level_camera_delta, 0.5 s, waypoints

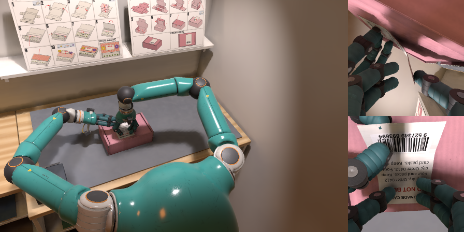R -108 924 830, -2 100 8, 87 -2 49, 27, tips 0 -23 145, 12 22 147, -12 21 146. L -164 900 874, 91 30 30, -41 43 80, 19, tips 0 19 146, 12 -18 146, -12 -18 146. Base. Camera 1024, 9 69 72, 99 -13 0

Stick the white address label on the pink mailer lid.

R500512500500500500504t500498501i500500500m500504503 L499506502535500519499t500500499i500500500m500500500 B500500500
